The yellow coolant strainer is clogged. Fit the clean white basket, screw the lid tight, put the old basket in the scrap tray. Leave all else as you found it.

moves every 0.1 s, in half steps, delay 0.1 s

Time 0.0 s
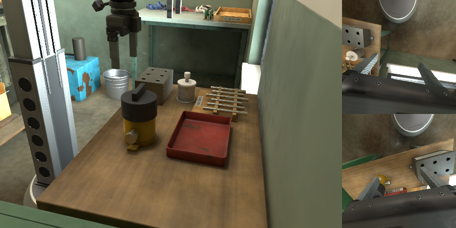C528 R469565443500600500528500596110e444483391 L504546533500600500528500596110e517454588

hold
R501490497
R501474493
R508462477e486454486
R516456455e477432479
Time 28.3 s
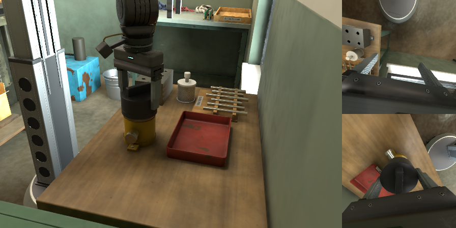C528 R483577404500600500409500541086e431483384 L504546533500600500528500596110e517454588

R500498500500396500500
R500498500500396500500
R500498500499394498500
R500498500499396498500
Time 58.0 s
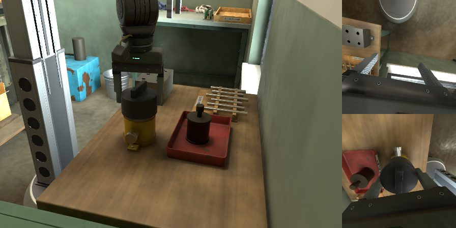C528 R483577404501600500404501527087e431486384 L504546533500600500528500596110e517454588

R500504500500606500500e500506500
R500504500500606500500e503496501
R500504500502608499500
R500504500502606499500e500504500
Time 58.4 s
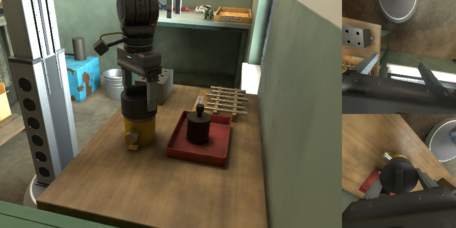C528 R483578404500600499451501587087e431486384 L504546533500600500528500596110e517454588

R500504500501606502500e503498501
R500504500501606502500e505496502
R500504500502608499500
R500504500502602499500
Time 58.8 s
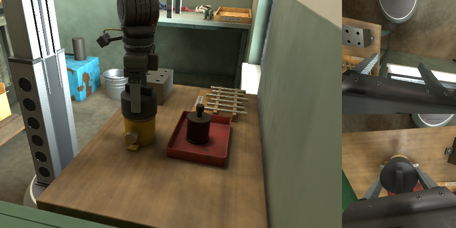C528 R483578404500600499525501597087e431486384 L504546533500600500528500596110e517454588

R500504500502586499500
R500504500502566499500
R500504500502538499500
hold
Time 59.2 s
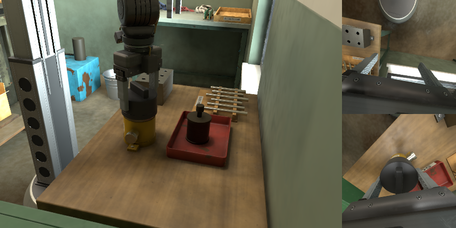C528 R483578404500600499567501574086e431488384 L504546533500600500528500596110e517454588

hold
hold
R500500500500500500500
hold
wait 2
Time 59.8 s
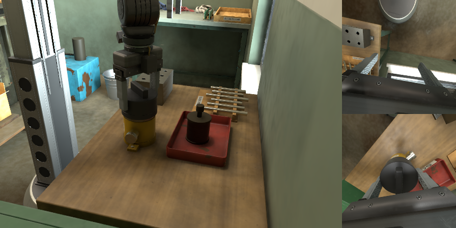C528 R483578404500600499568501573086e431488384 L504546533500600500528500596110e517454588

R500498500
hold
hold
hold
R500500500500500500513
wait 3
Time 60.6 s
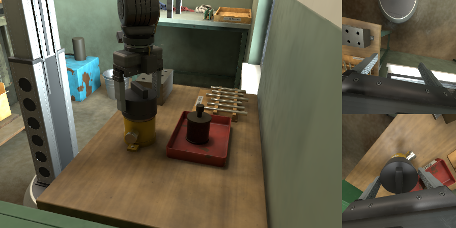C528 R483578404500600499568501573099e431488384 L504546533500600500528500596110e517454588

R500500500500494500500
R500502500502474499500e504482499
R500504500502450499500
R500502500500422500500
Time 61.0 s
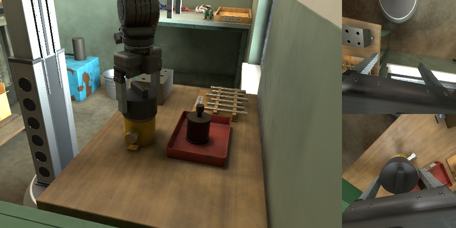C528 R483578403500600500553500585099e431486384 L504546533500600500528500596110e517454588

R498500501500404500500
R500498500500396500500e507484501
R500500500500394500500
R501498502500396500500
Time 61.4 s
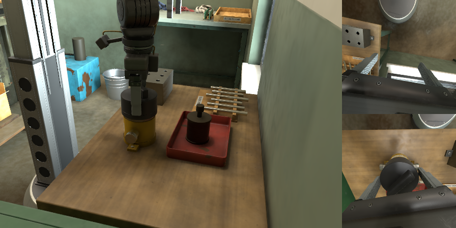C528 R483578403500600500482500598099e432483384 L504546533500600500528500596110e517454588

R498500501500396500500
R500498500500394500500
R500498500500396500500e503482501
R500500500499396498500
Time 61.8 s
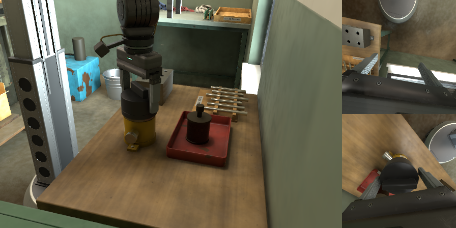C528 R483578404500600500419500558099e433481384 L504546533500600500528500596110e517454588

R500500500499396498500
R500500500500396500500
R501498502500394500500
R500498500500394500500
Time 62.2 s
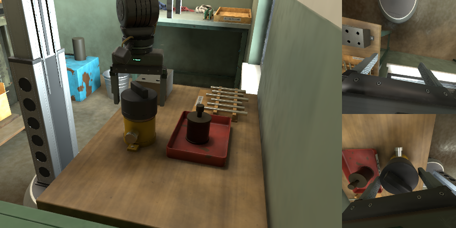C528 R483578404500600500401500486099e433479385 L504546533500600500528500596110e517454588

R500498500500394500500
R498500501499394498500
R498500501499396498500e507484501
R500498500500396500500
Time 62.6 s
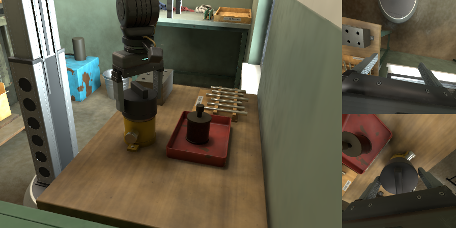C528 R483578404500600500440500420099e434476385 L504546533500600500528500596110e517454588

R500498500500396500500
R500500500500396500500
R498500501500394500500
R500498500500394500500
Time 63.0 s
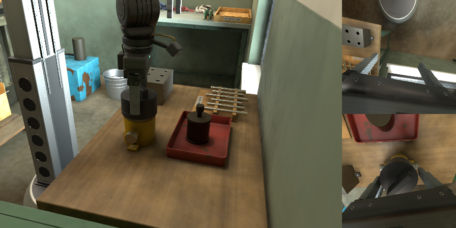C528 R483578404500600500513500401099e436473386 L504546533500600500528500596110e517454588

R500498500500396500500e500500500 Le500500500
R500500500499396498500
R500500500500400500500
R500500500500416500500e502500499
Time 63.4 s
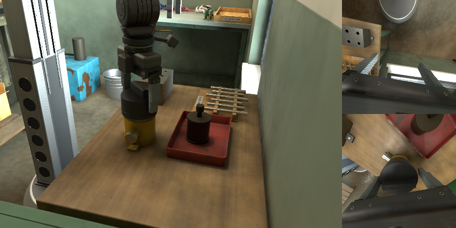C528 R483578404500600500577500437099e437473386 L504546533500600500528500596110e517454588

R500498500500436500500
R498500501500468500500e496508495
R500500500500490500500
hold
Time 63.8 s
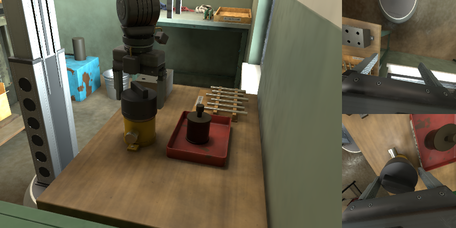C528 R483578404500600500592500462099e436474386 L504546533500600500528500596110e517454588

R500498500500500500473
hold
hold
hold
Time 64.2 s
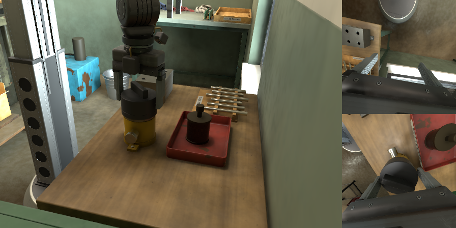C528 R483578404500600500592500462088e436474386 L504546533500600500528500596110e517454588

hold
hold
R501500502500506500500
R501500502500526500500
R501500502500552500500
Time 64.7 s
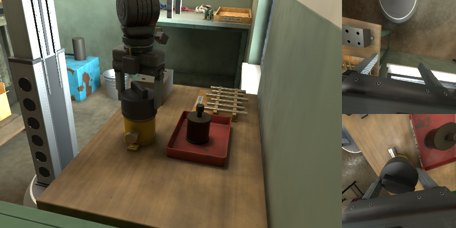C528 R483578404500600500589500455087e436474386 L504546533500600500528500596110e517454588

R500500500500580500500
R500500500500598500500
R500500500500606500500
R502500499500608500500e495512498
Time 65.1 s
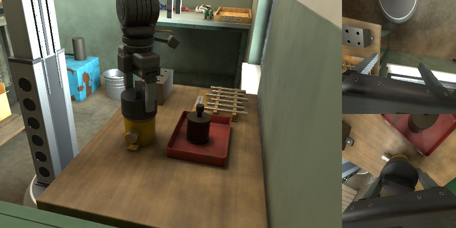C528 R483578404500600500542500409087e434477385 L504546533500600500528500596110e517454588

R502500499500608500500
R502500499500608500500
R502500499500608500500
R502500499500608500500e497510499
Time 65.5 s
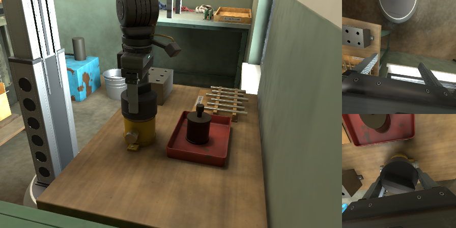C528 R483578404500600500465500406087e433480384 L504546533500600500528500596110e517454588

R502500499500608500500
R502500499500608500500
R502500499500608500500
R502500499500606500500
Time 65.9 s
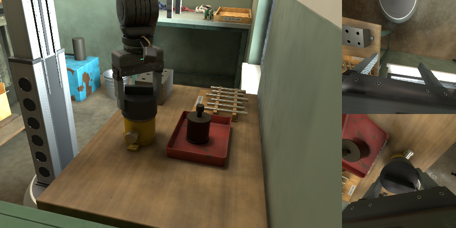C528 R483578404500600500409500459087e432483384 L504546533500600500528500596110e517454588

R501500497500608500500e496510500
R501500497500608500500
R501500497500608500500
R501500497500608500500
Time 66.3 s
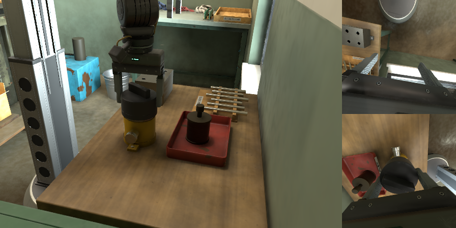C528 R483578404500600500407500536087e431486384 L504546533500600500528500596110e517454588

R499500498500608500500e500506500
R499500498500608500500e502492499
R499500498500608500500
R499500498500608500500
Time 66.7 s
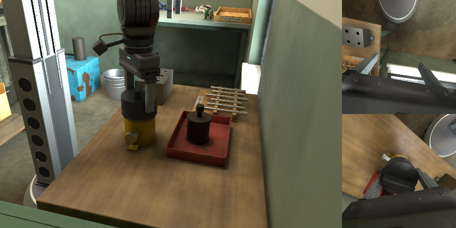C528 R483578404500600499461500592087e431486384 L504546533500600500527500596110e517454588

R500500500500606500500e500496500
R500500500500606500500e504488500
R500500500500608500500
R500500500500604500500
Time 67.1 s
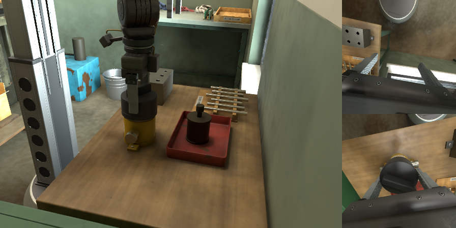C528 R483578404500600499538501592087e431486384 L504546533500600500528500596110e517454588

R500500500500584500500
R500500500500562500500
R500500500500536500500
hold
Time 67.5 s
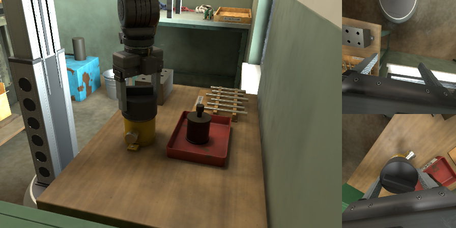C528 R483578404500600500576501565087e431488384 L504546533500600500528500596110e517454588

hold
R500500500500500500512
hold
hold
hold
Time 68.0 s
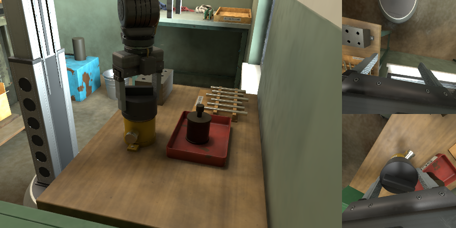C528 R483578404500600500577501564098e431489384 L504546533500600500528500596110e517454588

hold
R500500500500484500500
R500500500500460500500e500492500
R498500501500432500500
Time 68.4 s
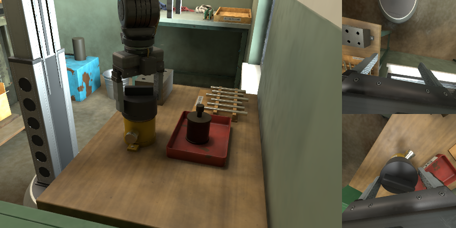C528 R483578403500600500571501571099e431488384 L504546533500600500528500596110e517454588

R498500501500410500500
R501500502500398500500e502486499
R500498500500394500500
R500498500500392500500
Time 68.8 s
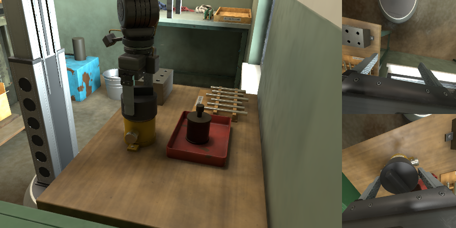C528 R483578404500600500512500599099e431485384 L504546533500600500528500596110e517454588

R500498500500392500500e502484499
R500500500500392500500
R500500500500392500500
R500500500500394500500
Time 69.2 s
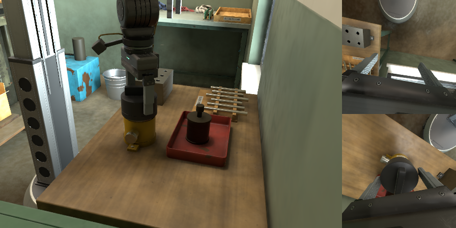C528 R483578404500600500438500578099e432483384 L504546533500600500528500596110e517454588

R500498500500392500500e507484501
R501500502500392500500
R499500503500392500500
R500500500499392498500e503484501
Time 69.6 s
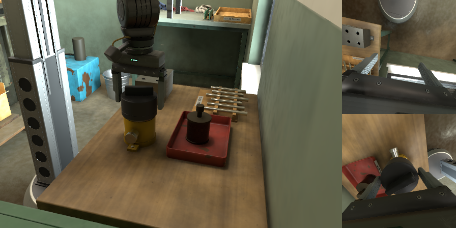C528 R483578404500600500401500511099e433480385 L504546533500600500528500596110e517454588

R500500500499392498500
R500498500500392500500
R498500501500392500500
R500498500500392500500e508482503
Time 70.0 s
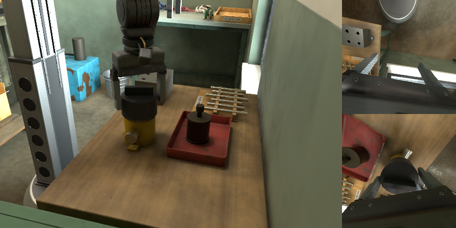C528 R483578404500600500423500437099e434477385 L504546533500600500528500596110e517454588

R500500500500392500500
R500500500500394500500
R498500501500392500500
R500498500500392500500
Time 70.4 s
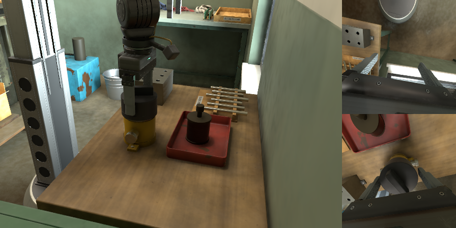C528 R483578404500600500491500400099e436474386 L504546533500600500528500596110e517454588

R500498500500392500500e503496501
R500500500500392500500
R500500500502392499500e497504497
R500498500502404499500
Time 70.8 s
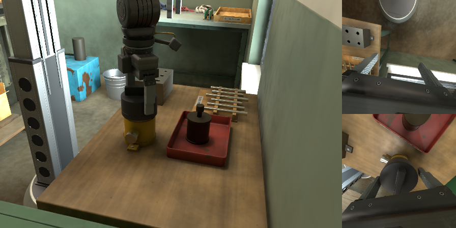C528 R483578404499600500565500424099e436473386 L504546533500600500528500596110e517454588

R498500501500424500500
R500500500499452498500
R500500500500480500500
hold
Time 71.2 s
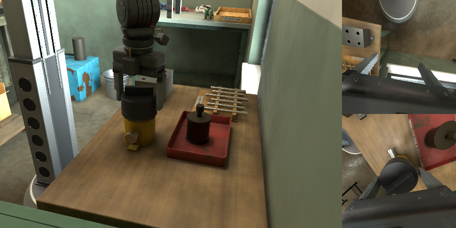C528 R483578404500600500593500462099e437473386 L504546533500600500528500596110e517454588

R500500500500500500473
hold
hold
hold
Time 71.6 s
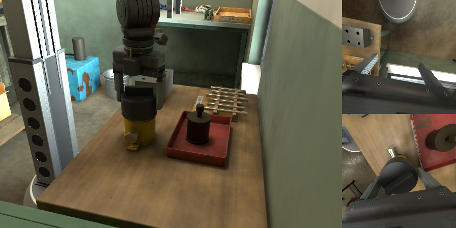C528 R483578404500600500593500463088e437473386 L504546533500600500528500596110e517454588

hold
R500500500500516500500
R500500500500540500500
R500500500500566500500
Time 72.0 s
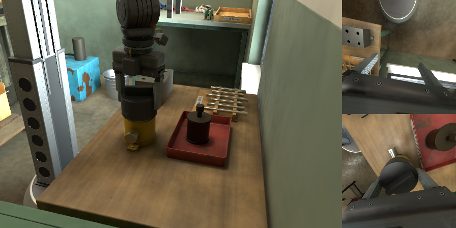C528 R483578404500600500589500455087e436473386 L504546533500600500528500596110e517454588

R500500500500590500500
R500500500500604500500
R500500500500608500500
R502500499500608500500e495510498
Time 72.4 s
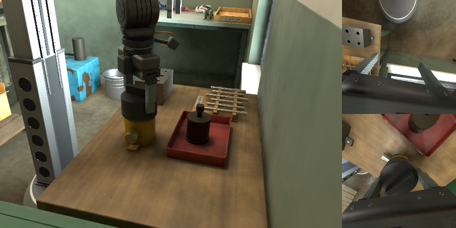C528 R483579404500600500543500410087e434477385 L504546533500600500528500596110e517454588

R502500499500608500500
R502500499500608500500
R502500499500606500500
R502500499500608500500
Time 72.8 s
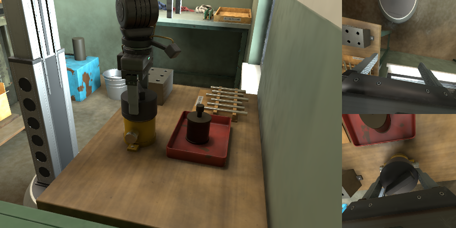C528 R483579404500600500466500406087e433480384 L504546533500600500528500596110e517454588

R502500499500608500500e500510500
R502500499500608500500
R502500499500608500500
R502500499500608500500
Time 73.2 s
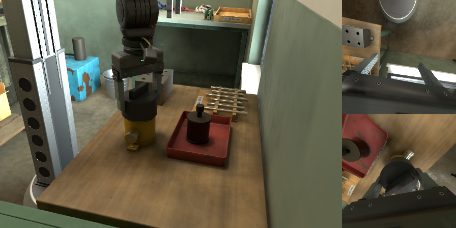C528 R483579404500600500409500459087e432483384 L504546533500600500528500596110e517454588

R502500499502608499500
R502500499502608499500e496510500
R502500499502608499500
R500500500502608499500
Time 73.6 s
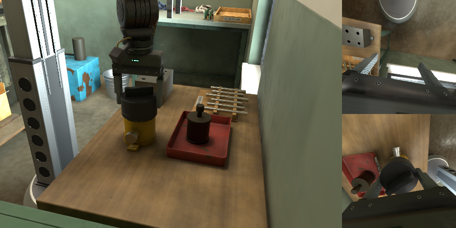C528 R483579404500600499407500536087e431485384 L504546533500600500528500596110e517454588

R500500500502608499500
R500500500502608499500e497506499
R500500500502608499500
R500500500502606499500e502492499
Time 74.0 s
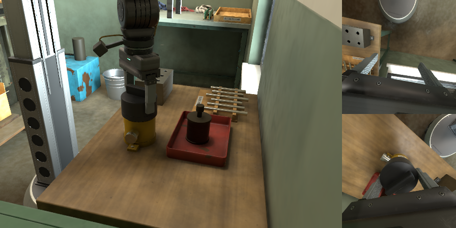C528 R483579404500600499460501592087e431488384 L504546533500600500528500596110e517454588

R500500500502608499500
R500500500502608499500
R500500500502608499500
R500500500502594499500
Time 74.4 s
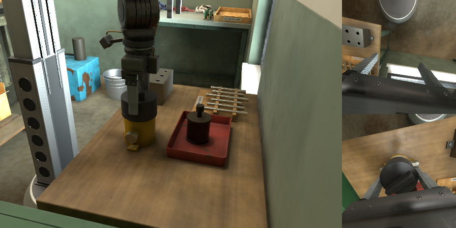C528 R483579404500600499537501593087e431488384 L504546533500600500528500596110e517454588

R500500500500576500500
R500500500500550500500
hold
hold
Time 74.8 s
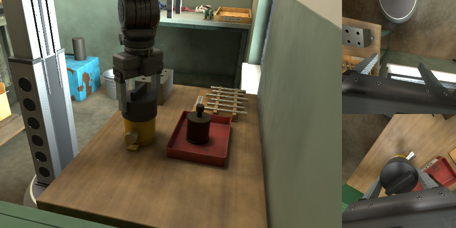C528 R483579404499600500576501565087e430490384 L504546533500600500528500596110e517454588

R500500500500500500512
hold
hold
hold
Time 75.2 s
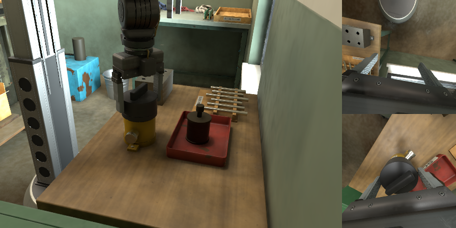C528 R483579404499600500576501565099e430490384 L504546533500600500528500596110e517454588

hold
R500498500500484500500
R500498500500460500500e499490498
R500500500500432500500
R500500500500406500500
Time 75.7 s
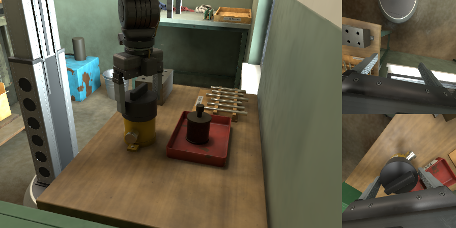C528 R483579404499600500562501579099e431489384 L504546533500600500528500596110e517454588

R501500502500392500500e502486499
R498500501500388500500
R500498500500390500500
R500500500500388500500
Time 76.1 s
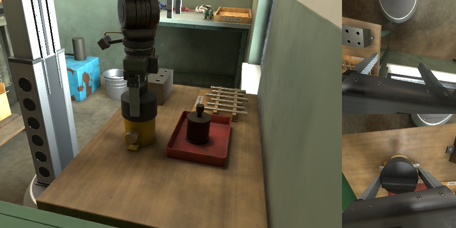C528 R483579404500600500489500599099e431486384 L504546533500600500528500596110e517454588

R500500500500388500500e504482500
R500498500500388500500
R501498502500390500500
R499500503500390500500
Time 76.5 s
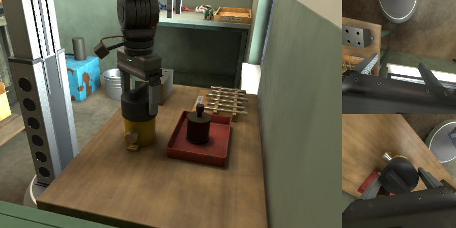C528 R483579403500600500420500560099e432483384 L504546533500600500528500596110e517454588

R498500501500388500500
R500500500500386500500e503482501
R502498499500390500500
R500500500500390500500
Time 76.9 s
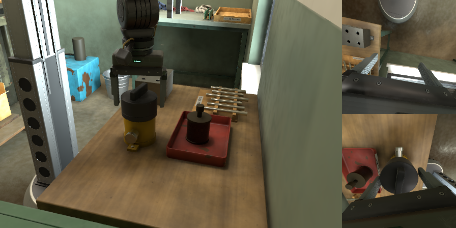C528 R483579404500600500402500481099e433480385 L504546533500600500528500596110e517454588

R500500500502390499500e507484501
R498500501500390500500
R500498500499402498500
R500498500499420498500
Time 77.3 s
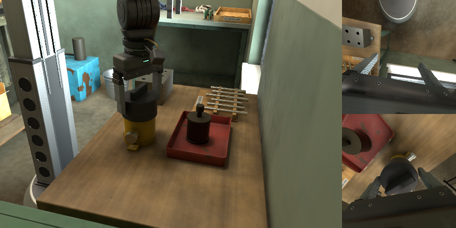C528 R483579404500600500445500416099e435477385 L504546533500600500528500596110e517454588

R498500501500450500500
hold
R500500500500496500500
R500500500500500500473
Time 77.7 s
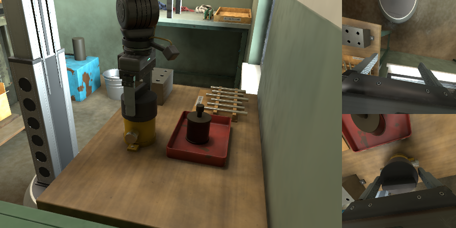C528 R483579404500600500473500404099e435477385 L504546533500600500528500596110e517454588

hold
hold
hold
hold
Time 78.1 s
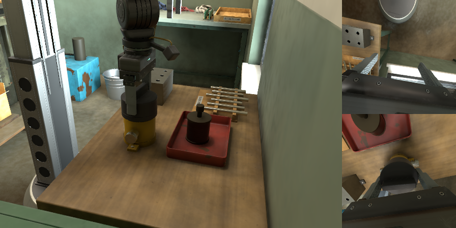C528 R483579404500600500473500404087e435477385 L504546533500600500528500596110e517454588

R500500500500514500500
R500500500500538500500
R500500500500564500500
R500500500500588500500e497504499
